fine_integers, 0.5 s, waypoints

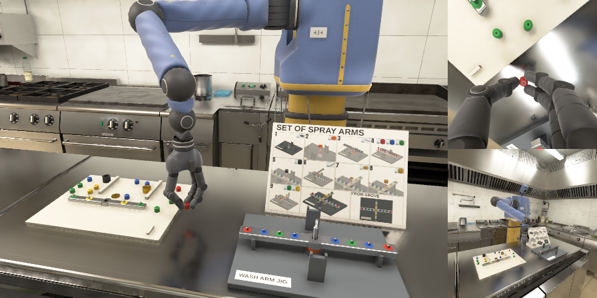R 753 -459 67, 0 -1 -100, -73 68 0, 8, tips 0 -17 176, 15 12 178, -15 14 177. Base. Camera 1562 -193 565, -92 -17 -36, -18 98 0
75294,-45856,6736,12492,-28820,84,765,0,-1700,17621,1517,1240,17792,-1517,1390,17738,0,0,0

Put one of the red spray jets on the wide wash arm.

76116,-33515,8736,14851,-27634,-25,432,0,-1503,17550,1517,1000,17713,-1517,1321,17723,10,50,-2
